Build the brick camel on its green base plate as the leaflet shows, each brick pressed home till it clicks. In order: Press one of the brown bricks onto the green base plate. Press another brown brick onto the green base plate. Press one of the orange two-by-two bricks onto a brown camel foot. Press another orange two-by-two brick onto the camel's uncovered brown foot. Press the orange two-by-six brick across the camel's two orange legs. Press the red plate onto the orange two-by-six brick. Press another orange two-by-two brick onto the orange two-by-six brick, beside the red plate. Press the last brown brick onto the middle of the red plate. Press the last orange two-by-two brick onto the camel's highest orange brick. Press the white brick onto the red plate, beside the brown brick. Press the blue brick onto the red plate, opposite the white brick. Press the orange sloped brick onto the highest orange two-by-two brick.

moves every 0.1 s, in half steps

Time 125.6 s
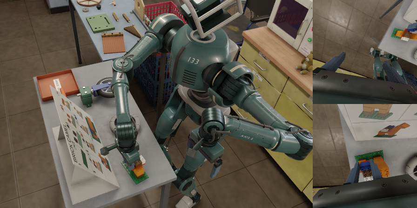C546 R482759415504600503444500583030e473697488 L546716391500600500443500582110e617684390

R509502505
R507506504
R503508503
R500508500
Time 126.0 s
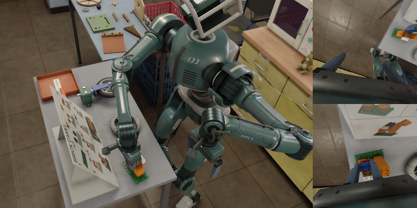C546 R483760416504600503444500583030e472697489 L546716391500600500443500582110e617684390

R500508500
R500508500
R500510500
R499514502
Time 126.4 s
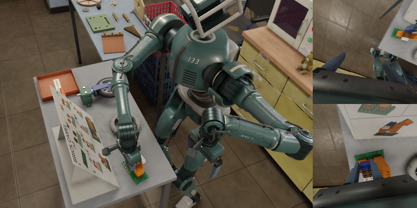C546 R483762416505600503444500583030e473698489 L546716391500600500443500582110e617684390

R499518502501500503500
R499516502
hold
hold
R500508500500500500500
